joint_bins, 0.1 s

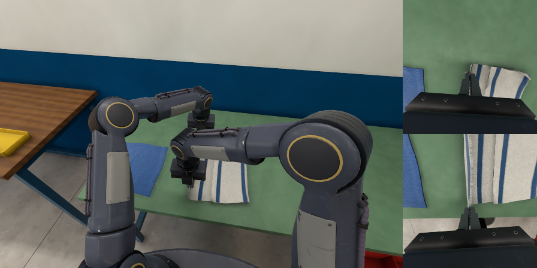R joints -44 46 5 95 -21 56 58, 361 108 921, 1 1 -100, 7 -100 0, 2. L joints 0 53 26 68 -47 68 39, 616 109 921, 14 1 -99, 7 -100 0, 2. Torso joints 485. Base. Camera 53 15 1501, 69 12 -71, 17 -99 0

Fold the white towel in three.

133 118 127 136 128 129 122 0 119 132 128 120 129 133 131 0 128 128 128 128
